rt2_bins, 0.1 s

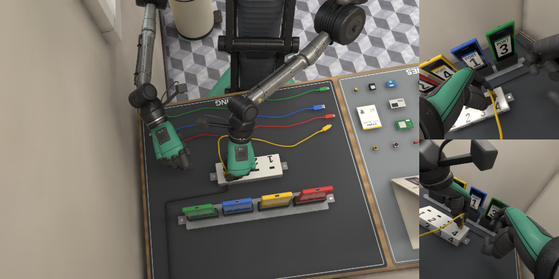R 506 -166 109, 26 41 -88, 86 31 40, 15, tips 17 26 107, 17 68 107, 7 43 74, -10 40 66, -22 39 59. L 518 -66 65, 6 -27 -96, -96 -27 2, 2, tips 16 -35 124, 17 -58 126, 6 -45 63, -10 -43 56, -22 -42 51. Base. Camera 771 2 1021, -34 -13 -93, -10 99 -10

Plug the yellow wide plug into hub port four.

0 118 122 126 118 132 125 216 128 128 128 128 128 128 128 128 128 128 128 128 128 128 128 127 130 136 128 128 128 222 128 129 128 128 128 128 128 128 128 128 127 128 127 127 129 128 128 128
